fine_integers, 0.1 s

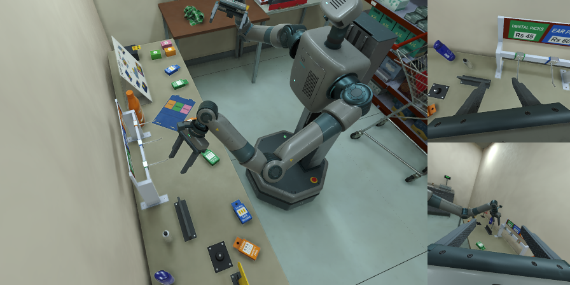R 412 -310 475, 56 83 -7, 82 -53 22, 128. L 802 177 228, 55 11 -83, 30 -95 7, 76. Base. Camera 839 711 1093, -19 -55 -81, -94 34 0
41195,-31012,47471,-16440,-11251,-17285,12800,80199,17697,22753,-29445,-4838,-9094,7564,0,0,0

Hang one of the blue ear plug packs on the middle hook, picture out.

41204,-31047,47450,-16461,-11267,-17280,12800,76561,20584,21505,-28530,-8426,-7731,7564,1,5,0
